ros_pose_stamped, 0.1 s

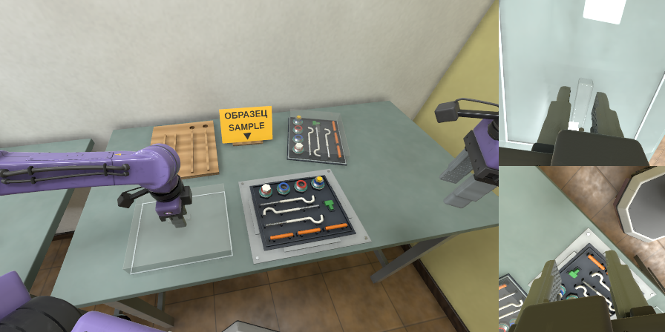R 440 -299 1110, 0 0 -100, -98 20 0, 50. L 365 260 909, 0 0 -100, -92 -38 0, 26. Base. Camera 127 17 1433, 65 15 -74, 22 -98 0
right_pose: {position: {x: 0.4403, y: -0.2991, z: 1.1096}, orientation: {x: 0.633, y: -0.774, z: 0.000, w: 0.001}}
right_gripper: {position: 0.0498}
left_pose: {position: {x: 0.3647, y: 0.2596, z: 0.9087}, orientation: {x: -0.831, y: 0.556, z: 0.002, w: 0.002}}
left_gripper: {position: 0.0256}
base: {forward: 0.0000, left: 0.0000, turn_left: 0.000}

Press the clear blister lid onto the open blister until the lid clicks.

right_pose: {position: {x: 0.4405, y: -0.2991, z: 1.1095}, orientation: {x: 0.633, y: -0.774, z: 0.000, w: 0.001}}
left_pose: {position: {x: 0.3648, y: 0.2596, z: 0.9088}, orientation: {x: -0.831, y: 0.556, z: 0.002, w: 0.002}}
left_gripper: {position: 0.0000}
